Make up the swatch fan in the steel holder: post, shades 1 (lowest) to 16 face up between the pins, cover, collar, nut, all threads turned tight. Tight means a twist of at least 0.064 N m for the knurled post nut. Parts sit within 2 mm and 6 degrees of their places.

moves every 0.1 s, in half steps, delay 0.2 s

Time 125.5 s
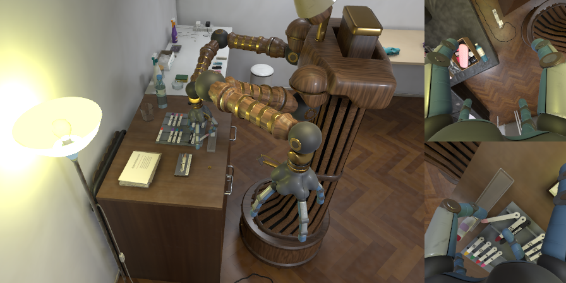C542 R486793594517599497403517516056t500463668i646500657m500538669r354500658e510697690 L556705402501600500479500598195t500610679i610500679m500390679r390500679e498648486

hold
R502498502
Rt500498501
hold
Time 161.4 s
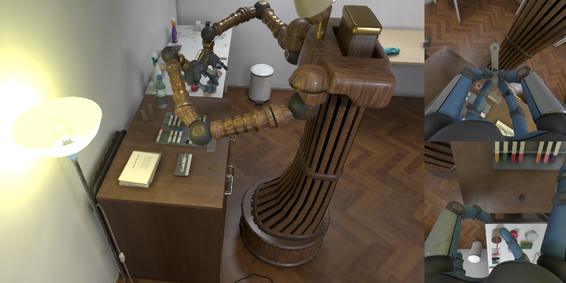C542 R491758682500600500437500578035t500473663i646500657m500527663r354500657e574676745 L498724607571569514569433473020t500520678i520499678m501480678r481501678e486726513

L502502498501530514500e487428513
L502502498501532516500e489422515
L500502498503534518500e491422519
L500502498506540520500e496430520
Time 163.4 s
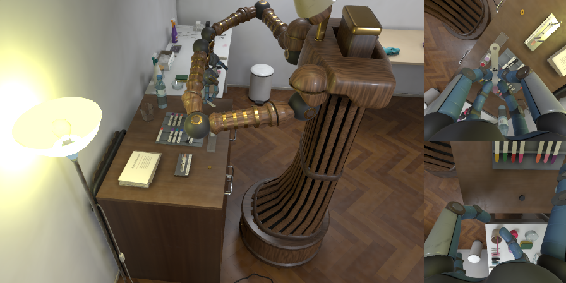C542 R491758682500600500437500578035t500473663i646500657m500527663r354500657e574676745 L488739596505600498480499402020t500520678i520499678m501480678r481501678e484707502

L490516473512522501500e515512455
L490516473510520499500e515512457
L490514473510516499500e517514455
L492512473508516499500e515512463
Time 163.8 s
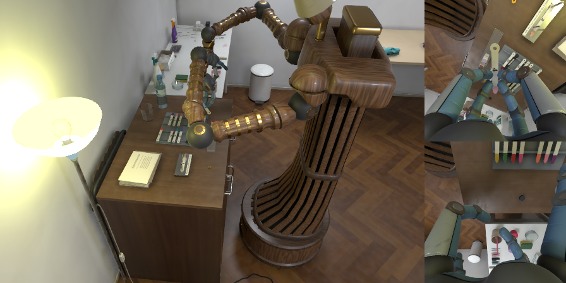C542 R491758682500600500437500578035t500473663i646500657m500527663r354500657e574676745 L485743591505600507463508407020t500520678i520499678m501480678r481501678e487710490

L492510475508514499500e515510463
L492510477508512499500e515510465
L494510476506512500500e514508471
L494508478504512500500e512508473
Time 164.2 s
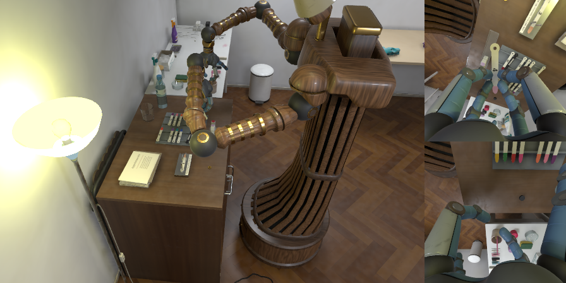C542 R491758682500600500437500578035t500473663i646500657m500527663r354500657e574675745 L483746586507599512453514413020t500520678i520499678m501480678r481501678e490712481

L494508480504510500500e510506479
L495506482504508500500e510508479
L497504482504506500500e510504479
L497504484502506500500e507502485
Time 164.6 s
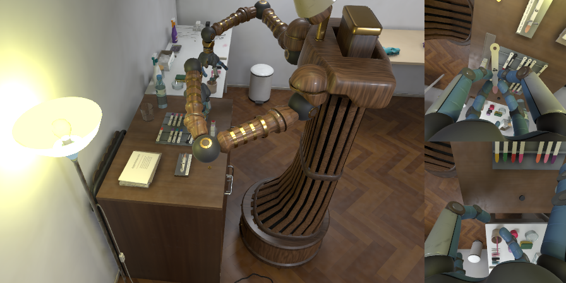C542 R491758682500600500437500578035t500473663i646500657m500527663r354500657e574676745 L481748582508598515446517418020t500520678i520499678m501480678r481501678e493713475

L499502488502506500500e505502490
L499502490502504500500e505500490
L499502492502502500500
hold
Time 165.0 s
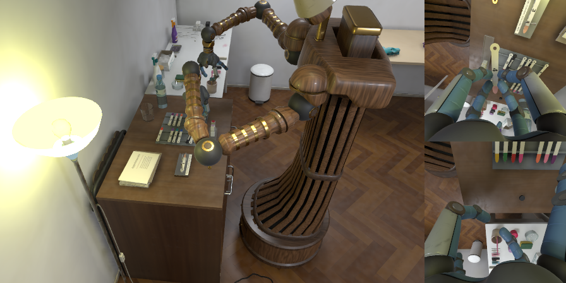C542 R491758682500600500437500578035t500473663i646500657m500527663r354500657e574676745 L480749579510598517442519421020t500520678i520499678m501480678r481501678e495714471

hold
hold
Rt500497502i498500501m500503502r501500501 L502498498500502500500
Rt500479513i490500508m500521513r510500508
Rt500450519i478500515m500544518r522500516
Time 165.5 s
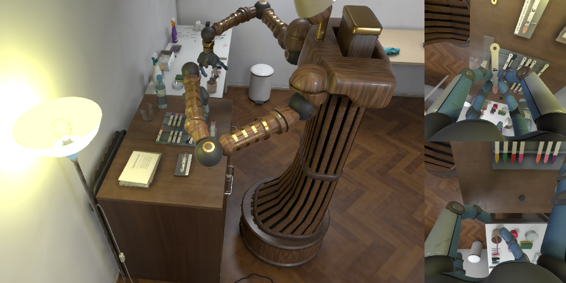C542 R491758682500600500437500578035t500473663i646500658m500527663r354500657e574675745 L480749579510598517442520421020t500520678i520499678m501480678r481501678e495714470

Rt500437513i470500518m500564513r530500518
Rt500444502i474500514m500557503r526500514
Rt500466496m501540497r516500507
hold
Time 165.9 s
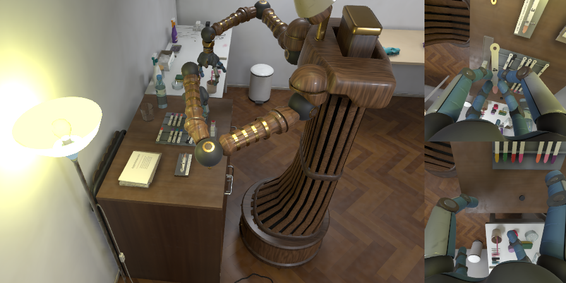C542 R491758682500600500437500578126t500424683i625500672m499570682r374500672e574675745 L480749579510598517441520422020t500520678i520499678m501480678r481501678e495714470

hold
Rm500502499
Rt500501500i499500500r501500500
Rt500512500i493500500m500494500r506500500 L501512508498504502500e494484504
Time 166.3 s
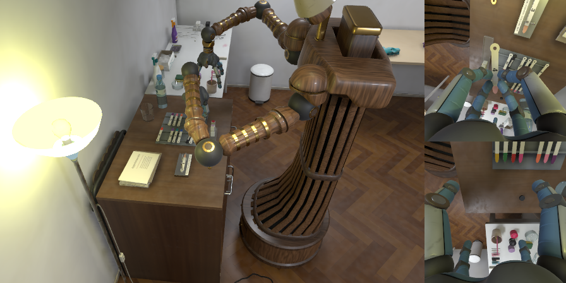C542 R491758682500600500437500578195t500391679i610500679m500609679r390500679e574675745 L480749579510598517441520422020t500520678i520499678m501480678r481501678e495714470

Rt500513500i488500500m500488500r512500500 L500534524494510504500e484466521
Rt500510500i489500500m500489500r512500500 L497556542492514507500e477482540
Rt500506500i490500500m500490500r511500500 L496572556493516509500e475510560
Rt500505500i490500500m500489500r511500500 L495580563493516509500e475524568
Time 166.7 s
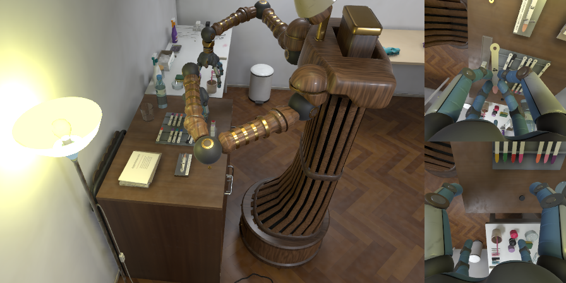C542 R491758682500600500437500578178t500402679i600500680m500600679r400500679e574676745 L480755582509599514437516424020t500520678i520499678m501480678r481501678e492710475

Rt500504500i490500500m500489500r511500500 L495582561493516509500e478526572
Rt500505500i490500500m500489500r511500500 L498586552493516509500e483528566
Rt500507500i490500500m500489500r511500500 L499592542493514509500e489532559
Rt500508500i490500500m500489500r511500500 L500584530492514507500e494532547
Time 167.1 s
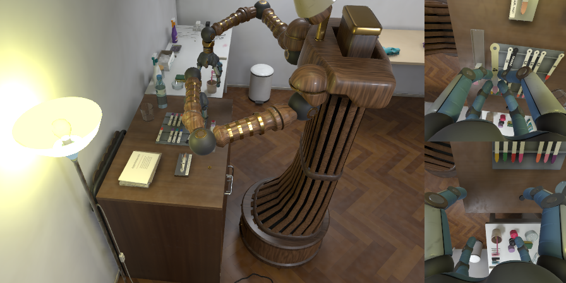C542 R491758683500600500437500578161t500408679i589500679m500589679r412500679e574676745 L478770594505600507428509431020t500520678i520499678m501480678r481501678e488713486

Rt500508500i490500500m500489500r511500500 L503568516492514507500e497524534
Rt500508500i489500500m500489500r512500500 L502550506496510506500e500516520
Rt500508500i489500500m500489500r512500500 L504534502
Rt500509500i489500500m500488500r512500500 L504518500
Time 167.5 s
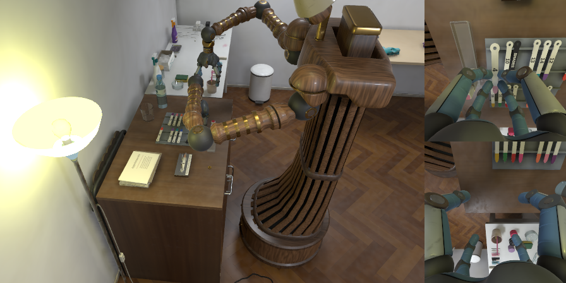C542 R491758682500600500437500578138t500417679i577500679m500575679r425500679e574675745 L478788601501600500421501439020t500520678i520499678m501480678r481501678e487719497

Rt500509500i488500500m500488500r512500500 L502506498500500500500
Rt500511500i488500500m500488500r512500500
Rt500512500i487500500m500487500r512500500
Rt500512500i487500500m500487500r513500500
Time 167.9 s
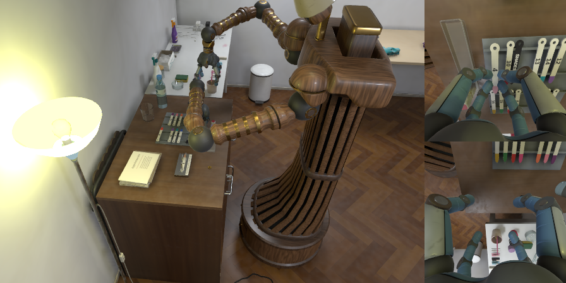C542 R491758682500600500437500578113t500429679i564500679m500561679r440500679e574675745 L478794602500600500419500441020t500520678i520499678m501480678r481501678e487721498

Rt500512500i487500500m500487500r513500500
Rt500513500i486500500m500487500r513500500
Rt500513499i486500499m500487499r513500499
Rt500513499i486500499m500486499r513500499
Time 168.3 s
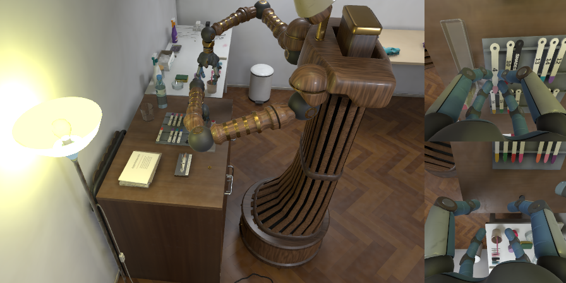C542 R491758682500600500437500578082t500444679i548500680m500546679r455500679e574675745 L478794602500600500419500441020t500520678i520499678m501480678r481501678e487721498

Rt500512500i487500500m500487500r513500500
Rt500511500i489500500m500490500r506500500
Rt500511501i494500500r505500500
Rt500512500i496500499r503500499
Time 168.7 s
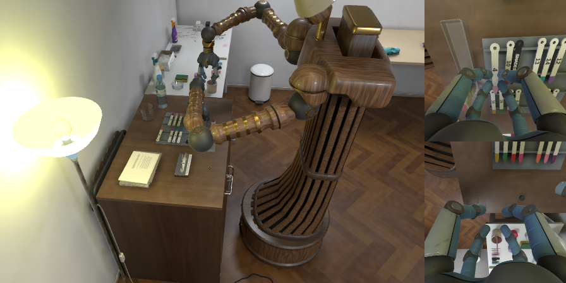C542 R491758682500600500437500578050t500461678i531500679m500530679r470500679e574675745 L478794602500600500419500441020t500520678i520499678m501480678r481501678e487721498

Rt500501499i494500498m500495498r506500498
Rt500502500i498500500m500499500r501500500
Rt500501500i499500500m500499500
Rt500506498i497500498m500496498r503500498 L504508506500498500500
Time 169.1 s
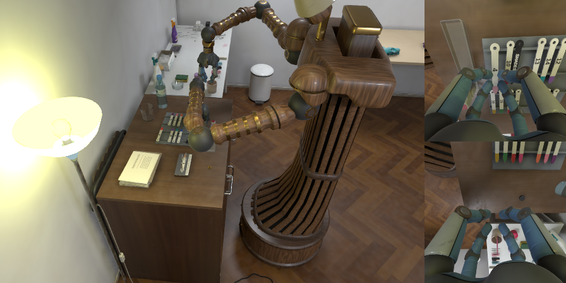C542 R491758682500600500437500578031t500473679i524500679m500523679r476500678e574675745 L478794602500600500419500441020t500520678i520499678m501480678r481501678e487721498

Rt500501500i501500500m500501500r500500501 L505520516
Rt500501500i499500500m500499500r501500500 L505524514500498502500
Rt500502499i496500498m500497498r504500498 L502522504
Rm500496498 L502518498
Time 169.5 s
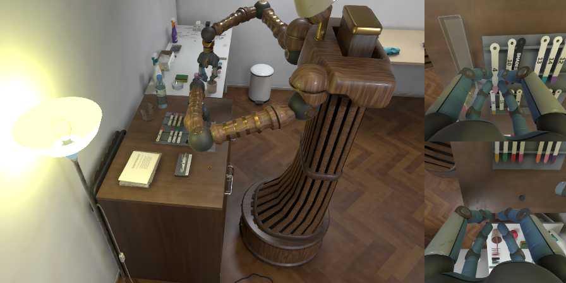C542 R491758682500600500437500578027t500475678i522500678m500521678r477500678e574675745 L478797604500600500420500440020t500520678i520499678m501480678r481501678e487723501

Rt500499501i502500501m500502501r499500501 L502514496
Rt500501500i500499500m500499500r501500500 L502508498
Ri499500500r502500500 L502506498
Rt500500501i503500502m500504502r497500502
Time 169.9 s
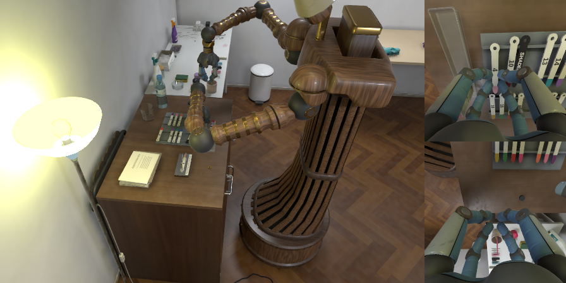C542 R491758682500600500437500578023t500476677i519500676m500519677r480500677e574675745 L478800604500600500420500440020t500520678i520499678m501480678r481501678e488725501

Ri504500502r496500502 L502500498
hold
hold
Rr499500500 Lt501497498i495504497m497504498r504496498
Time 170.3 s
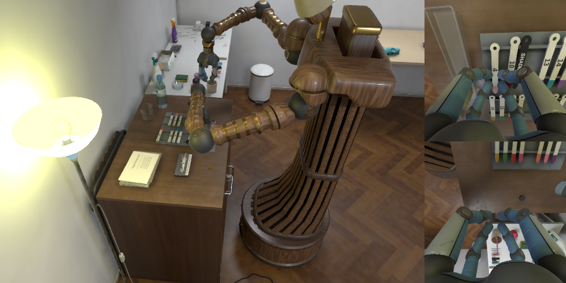C542 R491758682500600500437500578027t500476679i522500678m500522679r478500679e574675745 L478801604500600500420500440020t500520678i520499678m501480678r481501678e488725501

Lt500499500i499501500m499501500r501499500
Lt500501500i501500500m500499500r499500500
Lt500502500i502500500m500498500r498500500
hold
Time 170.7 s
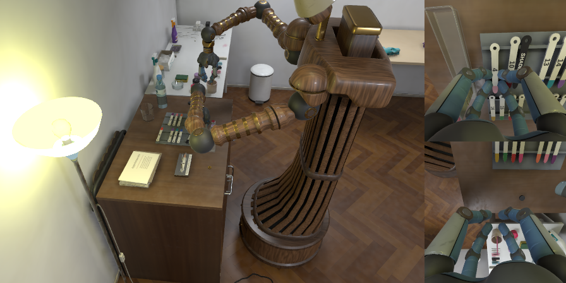C542 R491758682500600500437500578029t500476679i523500679m500524679r477500679e574675745 L479801604500600500420500440021t500521678i521499679m501480678r480502678e488725501

Li501501500r498499500
Lt500501500i501501500m499499500
hold
hold
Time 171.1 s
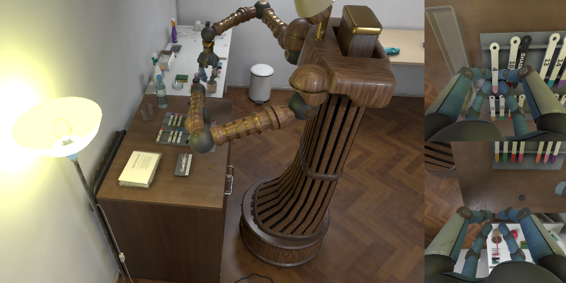C542 R491758682500600500437500578029t500476679i523500679m500524679r476500679e574675745 L479801604500600500420500440025t500523678i522499679m502478678r478502678e488725501

hold
hold
Lt500501500i501500500m500499500r499500500
Lt500502500i502500500m500498500r498500500
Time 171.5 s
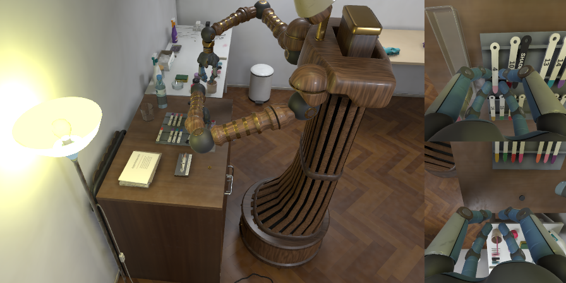C542 R491758682500600500437500578029t500476679i523500679m500524679r476500679e574675745 L479801604500600500420500440026t500523678i523499679m501478678r478501678e488725501

Lt500501500i503500500m500498500r497500500
Lt500501500m499497500r497499500
Lt500501500i502501500
L502496498
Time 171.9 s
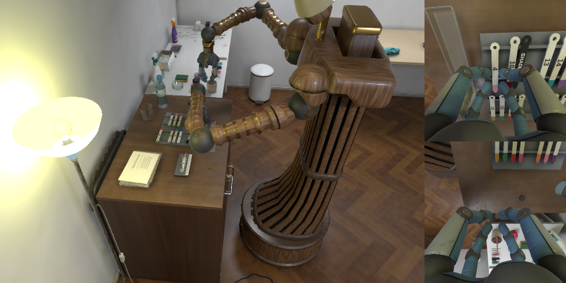C542 R491758682500600500437500578029t500476679i523500679m500524679r476500679e574675745 L479801604500600500420500440029t500525678i525499679m501476678r476501678e488725501

L502494498t500501501
Lt500501501r499500501
hold
L502498498
hold
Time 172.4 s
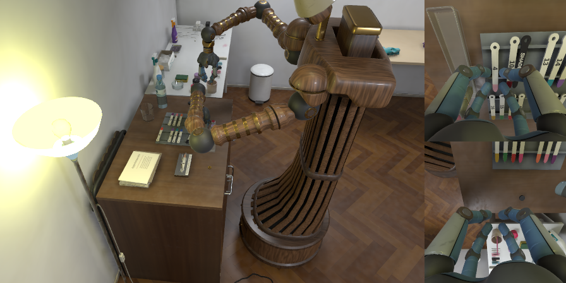C542 R491758682500600500437500578029t500476679i523500679m500524679r476500679e574675745 L479801604500600500420500440033t500526679i526500679m500474678r473500679e488725501

L502496498
L502484498
L502466498
L502442498e492470499
L502420498e488454501
L497412482500496500500
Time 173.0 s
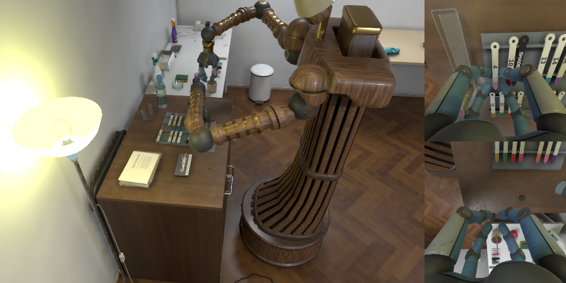C542 R491758682500600500437500578029t500476679i523500679m500524679r476500679e574675745 L479797604499600500420499440033t500526679i526500679m500474678r473500679e487724500

L489414463500490498500
L479422439500486498500
L478432423500486500500e511464439
L475446412500488500500e518470428
